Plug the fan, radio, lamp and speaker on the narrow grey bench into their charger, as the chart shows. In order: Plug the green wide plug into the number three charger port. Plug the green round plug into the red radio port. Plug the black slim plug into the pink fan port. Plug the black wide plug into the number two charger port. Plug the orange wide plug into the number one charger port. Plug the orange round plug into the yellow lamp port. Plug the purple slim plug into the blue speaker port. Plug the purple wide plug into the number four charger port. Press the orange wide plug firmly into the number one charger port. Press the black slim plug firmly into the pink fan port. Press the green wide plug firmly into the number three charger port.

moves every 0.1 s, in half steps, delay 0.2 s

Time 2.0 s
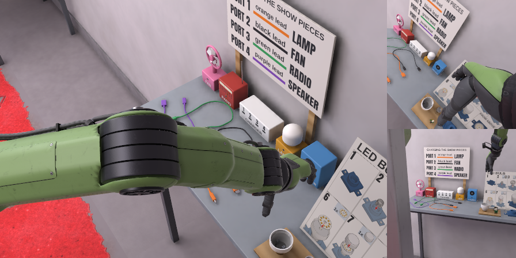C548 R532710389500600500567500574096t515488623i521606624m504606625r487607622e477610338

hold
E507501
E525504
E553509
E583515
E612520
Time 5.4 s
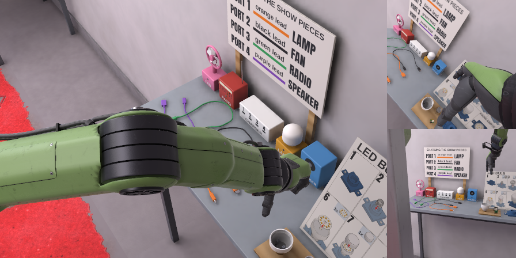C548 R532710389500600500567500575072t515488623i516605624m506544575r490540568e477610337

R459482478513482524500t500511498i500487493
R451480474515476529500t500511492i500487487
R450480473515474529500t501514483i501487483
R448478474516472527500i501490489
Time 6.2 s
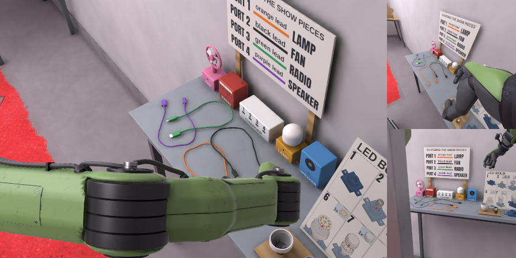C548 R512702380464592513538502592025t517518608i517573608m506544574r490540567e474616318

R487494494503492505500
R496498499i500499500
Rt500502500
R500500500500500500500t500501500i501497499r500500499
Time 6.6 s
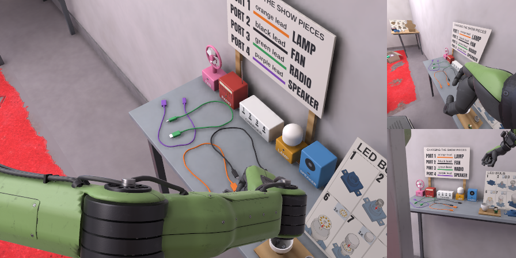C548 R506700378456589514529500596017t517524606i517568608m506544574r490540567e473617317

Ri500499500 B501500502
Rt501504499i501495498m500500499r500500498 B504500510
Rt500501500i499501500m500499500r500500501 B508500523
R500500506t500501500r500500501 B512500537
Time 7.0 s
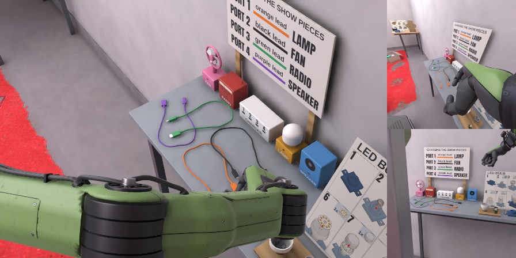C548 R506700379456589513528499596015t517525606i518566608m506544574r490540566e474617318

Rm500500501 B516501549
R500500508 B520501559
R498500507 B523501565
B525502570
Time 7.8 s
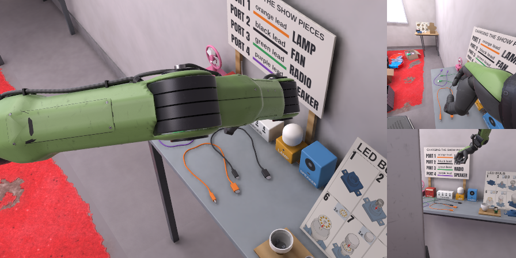C548 R501700443454589498495500600014t517526606i517567608m506543574r490540566e492617379

B524502567
B522501560
B518501551
B514501542
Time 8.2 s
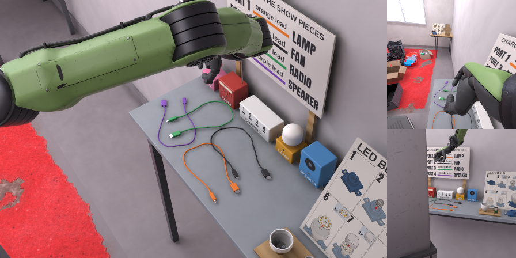C548 R487700482455589488474500596014t517526606i517567608m506543574r490540566e492617415

B510501529
R501498496 B506500515
R503500493
hold
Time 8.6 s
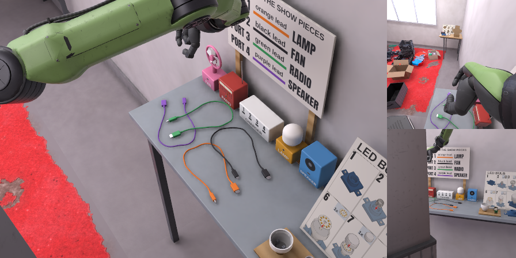C548 R477700500457589483463500593014t517526606i517567608m506543574r490540566e489617432

hold
hold
hold
E499500
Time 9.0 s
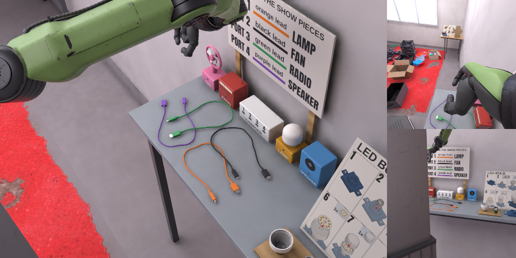C548 R477700500457589483463500593014t517526606i517567608m506543574r490540566e489617431

E490499
E471496
E446493
E419489
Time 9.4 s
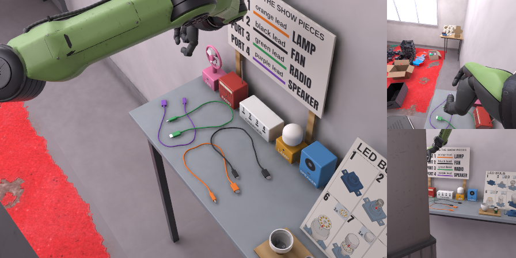C548 R477700500457589483463500593014t517526606i517567608m506543574r490540566e489617431

E393485
E370482
E351479
E336478
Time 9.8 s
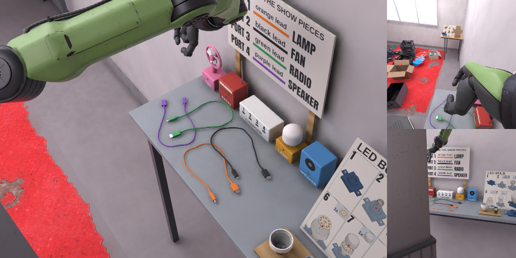C548 R477700500457589483463500593014t517526606i517567608m506543574r490540566e489617432

E328476
E324476
E326476
E334477
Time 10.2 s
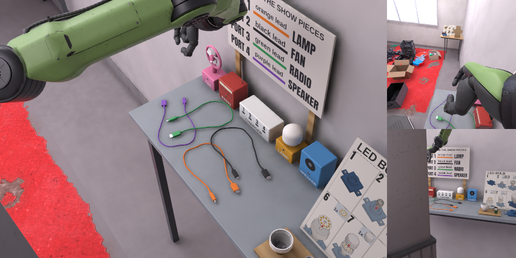C548 R477700500457589483463500593014t517526606i517567608m506543574r490540566e489617432

E347479
E365482
E388485
E414488
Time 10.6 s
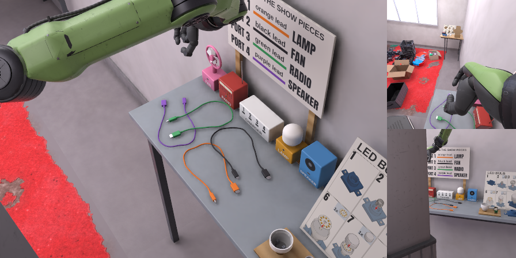C548 R477700500457589483463500593014t517526606i517567608m506543574r490540566e489617432

E443492
hold
hold
hold
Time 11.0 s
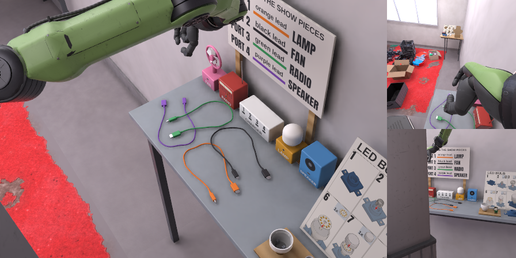C548 R477700500457589483463500593014t517526606i517567608m506543574r490540566e489617432

hold
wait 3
R500502500
R500506500e500508500
R500514500e500516500
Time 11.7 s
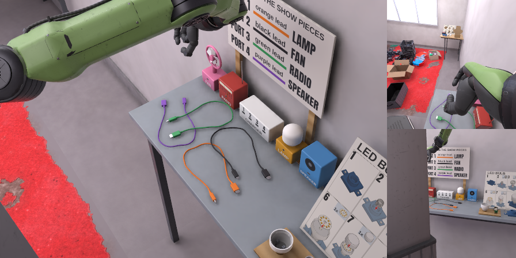C548 R477700500457589483463500593014t517526606i517567608m506543574r490540566e489617432

R500524500e500524500
R500532500e500532500
R499540501e500538500
R499546501e500544500
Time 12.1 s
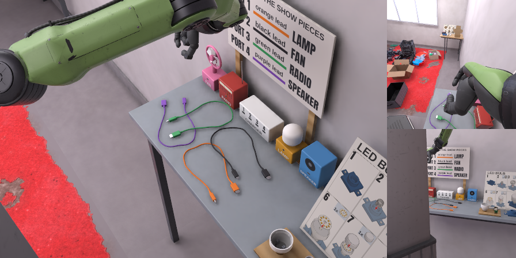C548 R477704500457589483463500593014t517526606i517567608m506543574r490540566e489622431

R499552501e500546500
R500556500e500548500
R500552500e500546500
R500546503e500544500
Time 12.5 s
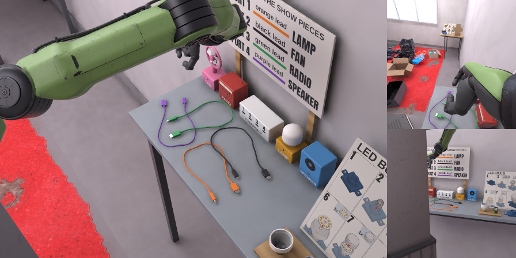C548 R477715500457589483463500593014t517526606i517567608m506543574r490540566e489632431

R500546503e500544500
R500546503e500544500
R500546503e500544500
R500544503e500544500
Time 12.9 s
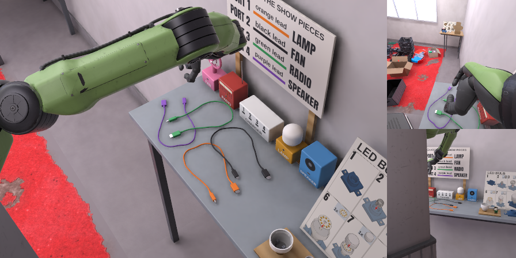C548 R477725500458589484463500593014t517526606i517567608m506543574r490540566e489642431

R500546503e500544500
R499546501e500544500
R499546501e500544500
R501546501e500546500
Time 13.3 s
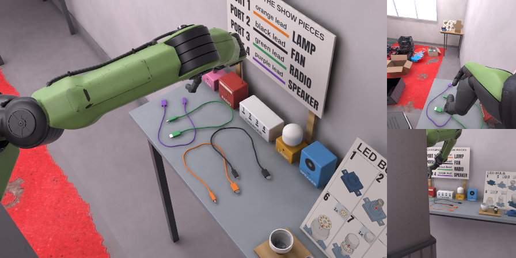C548 R477735500458589484464500593014t517526606i517567608m506543574r490540566e489652431

R501548501e500546500
R500548503e500546500
R499546501e500544500
R499546501e500544500
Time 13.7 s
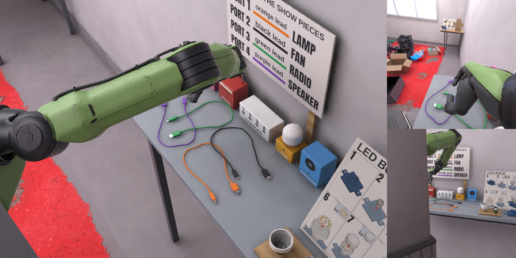C548 R477745500458589484463500593014t517526606i517567608m506543574r490540566e489662431

R500546503e500544500
R500546503e500544500
R500546503e500544500
R501546501e500544500
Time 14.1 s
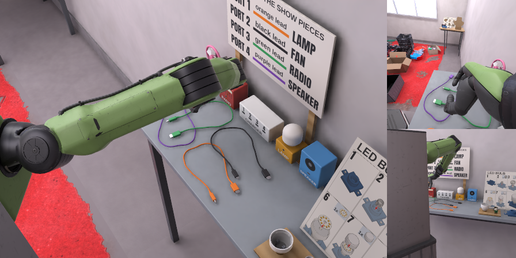C548 R477755500458589484463500593014t517526606i517567608m506543574r490540566e489672431

R501546501e500544500
R499546501e500544500
R499546501e500544500
R500540503e500544500
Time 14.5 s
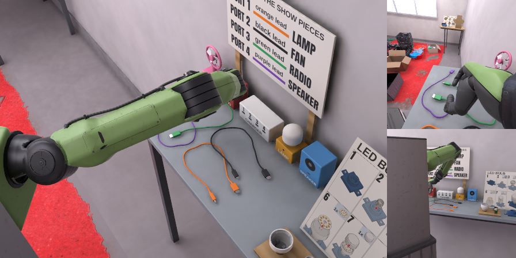C548 R477765500458589483463500593014t517526606i517567608m506543574r490540566e489682431

R501532501e500538500
R500522500e500528500
R500514500e500516500
hold
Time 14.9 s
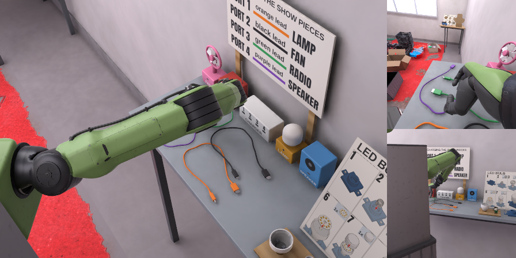C548 R477773500457589483463500593014t517526606i517567608m506543574r490540566e489690431

hold
hold
R476514496501498501500
R455526492503494500500
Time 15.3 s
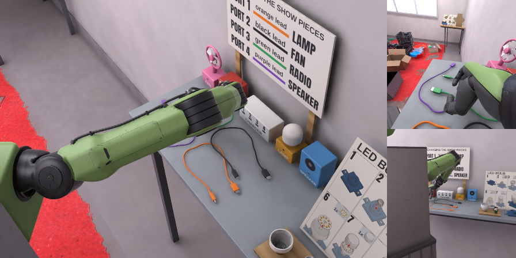C548 R477774500457589483463500593014t517526606i517567608m506543574r490540566e489691432

R452534492503494494500
R460538492503496491500
R474536495503500491500
R489528497501504493500
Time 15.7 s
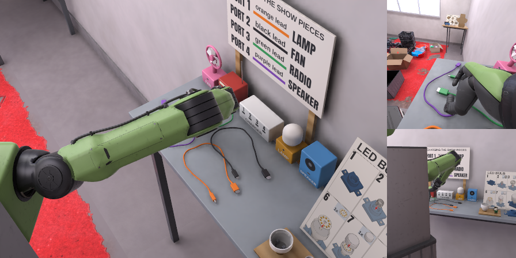C548 R469780499460590483460499592014t517526606i517567608m506543574r490540566e489692432

R499520499501504493500
R500512500
R500506500
hold
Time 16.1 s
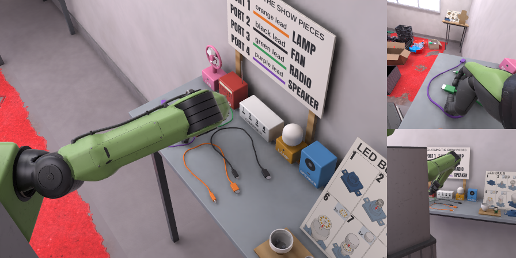C548 R467785498464592485462500592014t517526606i517567607m506543574r490540566e489692432

Rt500500501
hold
Rt500504501i500497501
Rt500505501i500496501
Ri501495500
Ri501495500
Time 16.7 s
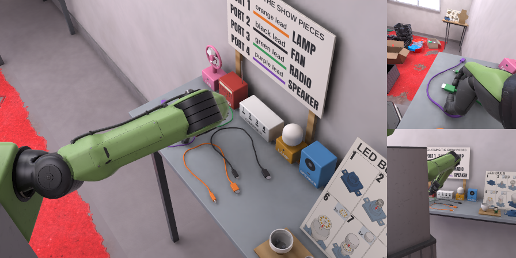C548 R467785498465593485462500592011t518528606i517566608m506543574r490540566e489692433

Ri500495500
Rt499502500i500495500
Rt499502500i500498500
Rt499500499i500498499r500500499
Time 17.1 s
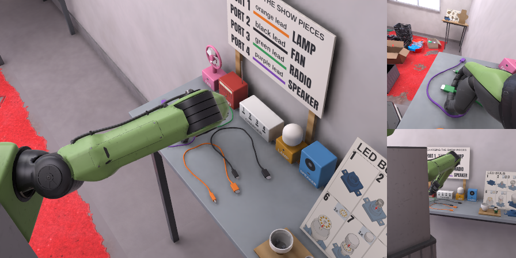C548 R467785498465593485462500592006t518531606i518561608m506543574r490540566e489692432

Rt500504498i501496498m500500497r500500497
Rt500507496i501492496
Rt500508497m500500497r500500497
Rt500508497i501491497m500500497r500500497
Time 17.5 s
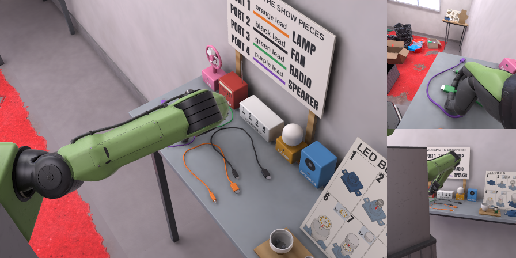C548 R467785499465593485462500592005t518532605i518560607m506543572r490540564e489692432

Rm500500497r500500497
Rm500500497r500500497
R499502499i502491496m500500497r500500497
R499496499
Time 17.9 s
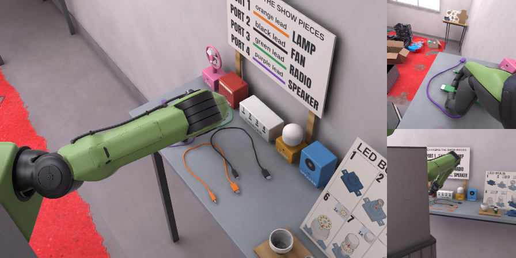C548 R467785499465593486462500592004t518532606i518560607m506544569r490540560e489692432

R500488500497498506500m500500497r500501497
R500476500497494509500t500506497i501492496m500500497
R501466501497494511500t500503498i500495497
R501454501497492511500t500502499i500495498m500501498r500501499
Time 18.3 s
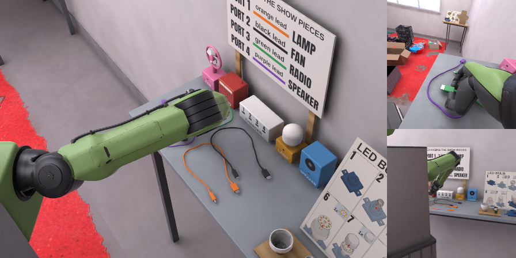C548 R467783498462591484460500592004t518533606i519560608m506544565r490541557e489692432

R500452500497492511500r499502499
R500468500497494509500
Rr500501500
R500498500
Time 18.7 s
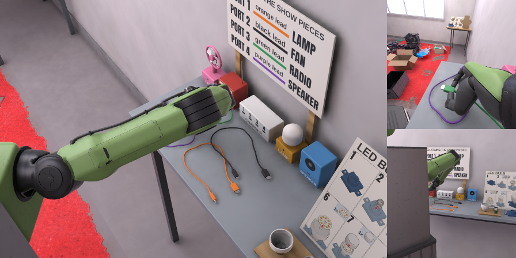C548 R467774499456588480455498590005t518533606i518560608m506545563r490543556e489690432

hold
hold
R499494499e500492500
R500484500e500482500
R500472500e500470500
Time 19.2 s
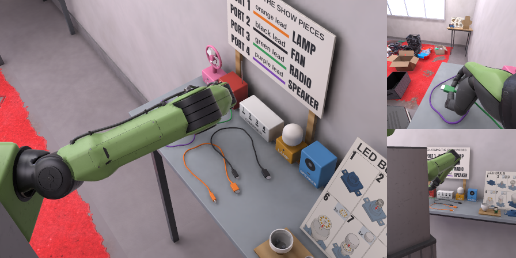C548 R467774499456587480455498589005t518532606i518560608m506545563r490543556e489689432

R499460499e500462500
R499450499e500454500
R499446499e499452501
R500448500e499452501
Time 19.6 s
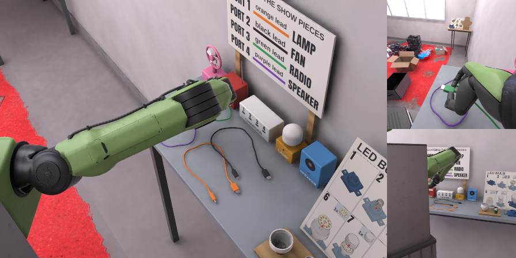C548 R467767499456587480455498589005t518532606i518560608m506545563r490543556e489682432

R500452500e499454501
R499454499e500456500
R499452499e500456500
R499454499e500456500
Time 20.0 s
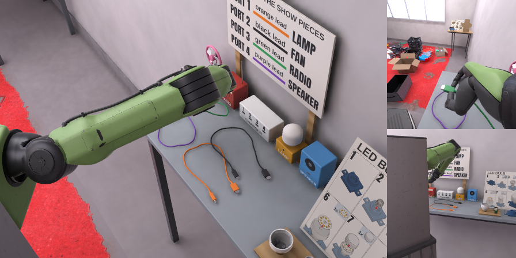C548 R467756499455587480455498589005t518532606i518560608m506545563r490543556e488671432

R500454497e499454501
R500456497e500456500
R499454499e500456500
R499452499e499454501
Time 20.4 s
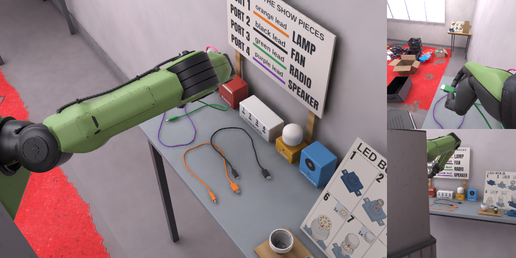C548 R467746499455587479455498589005t518532606i518560608m506545563r490543556e488661432

R499452499e499454501
R499452499e499454501
R499458499e500456500
R500466497e500460500
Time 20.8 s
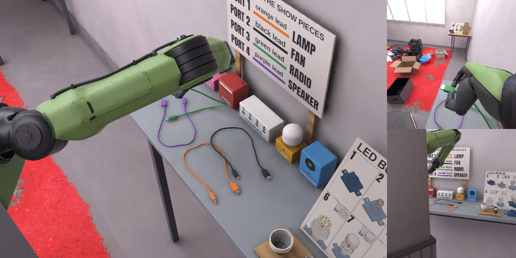C548 R467736499455587480455498589005t518532606i518560608m506545563r490543556e488651432

R500478497e500472500
R500490500e500486500
hold
hold
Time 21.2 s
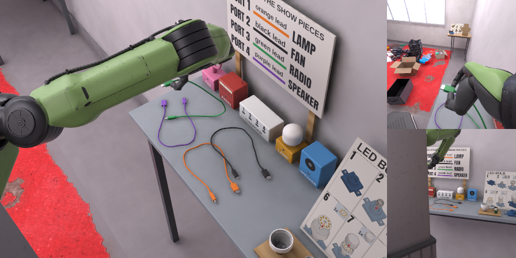C548 R467730498456587480455498589005t518532606i518560608m506545563r490543556e489645432

hold
hold
hold
B508500498
B523500495
